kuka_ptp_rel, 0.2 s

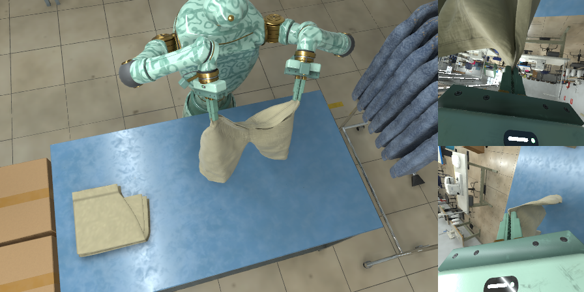R joints 134 33 -75 93 -141 129 75, 526 -163 534, 64 -1 -77, -68 -46 -57, 3. L joints 118 43 -60 110 111 -103 78, 520 137 525, 75 -35 -56, 41 91 -1, 3. Torso joints 296. Base. Camera 1048 -351 1497, -39 16 -91, 28 96 6

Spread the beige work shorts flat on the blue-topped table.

R: PTP_REL {A1 0.98, A2 -1.01, A3 0.09, A4 -1.33, A5 -0.14, A6 0.85, A7 0.98}
R: GRIP(3.1)
L: PTP_REL {A1 0.58, A2 0.64, A3 1.43, A4 -1.72, A5 0.93, A6 0.22, A7 -2.88}
L: GRIP(0.0)
